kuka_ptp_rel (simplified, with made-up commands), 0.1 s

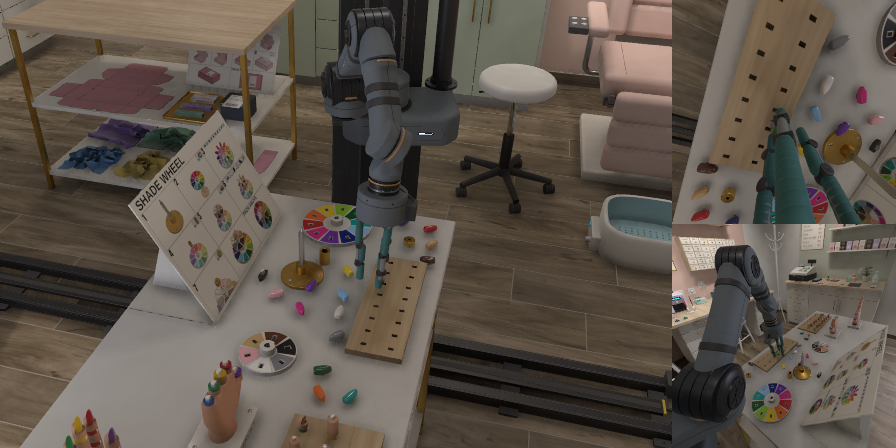R joints 39 -50 40 100 -19 40 -43, 598 -44 50, 12 -7 -99, 76 -63 13, 39. Torso joints 702. Base. Camera 1769 -139 985, -82 1 -57, 1 100 1

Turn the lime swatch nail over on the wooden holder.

PTP_REL {A1 -1.82, A2 -0.76, A3 0.52, A4 -0.05, A5 -6.44, A6 1.99, A7 5.33}
GRIP(30.1)
